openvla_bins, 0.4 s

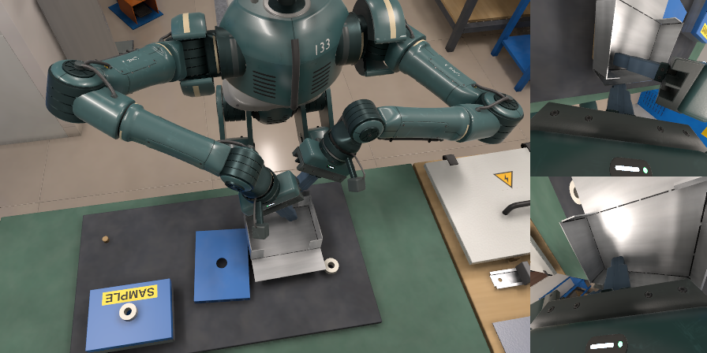R 53 78 857, 44 44 79, -88 38 28, 0. L 62 28 857, -53 60 59, -82 -22 -52, 0. Base. Camera 1669, 0 -54 -84

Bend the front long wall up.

127 125 123 127 127 127 2 129 127 127 143 126 129 0 128 128 128
